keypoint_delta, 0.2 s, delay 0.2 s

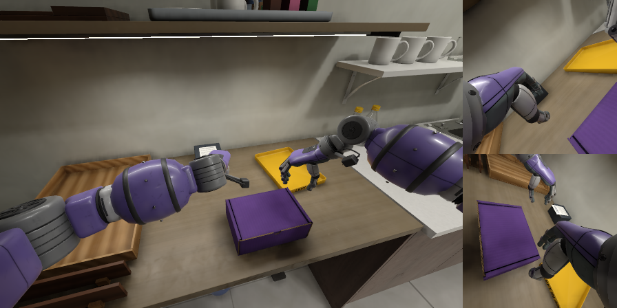R 204 398 419, 4 100 -2, -86 5 51, 56, tips 15 12 124, 21 82 126, 4 83 125, -12 83 122. L -27 404 467, -1 94 35, -10 35 -93, 42, tips 15 -18 124, 21 -73 126, 4 -75 125, -12 -75 122. Base. Camera 532, 0 57 82, 100 0 0

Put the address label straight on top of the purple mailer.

R500500500504500498496501502t500500500i500500500m500500500r500500500 L477541557489477575466452548t500497500i500501499m500503500r500502500 B500500500
